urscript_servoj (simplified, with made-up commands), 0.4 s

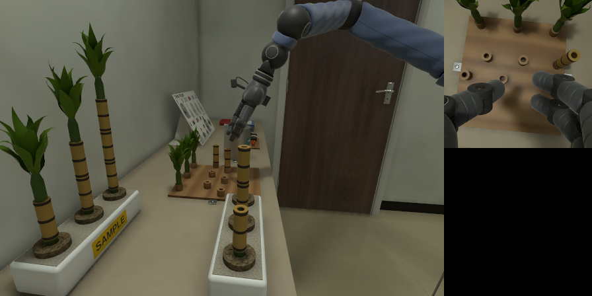R joints 127 33 -122 105 -61 4 -113, 871 -163 172, 43 3 -90, 7 -100 0, 31, tips 0 -27 176, 15 26 178, -15 27 178. Torso joints 463. Base. Camera 796 566 344, 15 -94 -29, -99 -16 1
servoj([2.2236, 0.5680, -2.1351, 1.8407, -1.0624, 0.0623, -1.9722])
rq_move(202)
set_thumb([0.000, -0.027, 0.176])
set_index([0.015, 0.026, 0.178])
set_middle([-0.015, 0.027, 0.178])
set_torso([0.463])
set_base([0.000, 0.000, 0.0000])

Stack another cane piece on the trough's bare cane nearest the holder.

servoj([2.1379, 0.6213, -2.1662, 1.8116, -1.0208, -0.0250, -2.0224])
set_thumb([0.000, -0.028, 0.176])
set_base([0.000, 0.000, 0.0001])
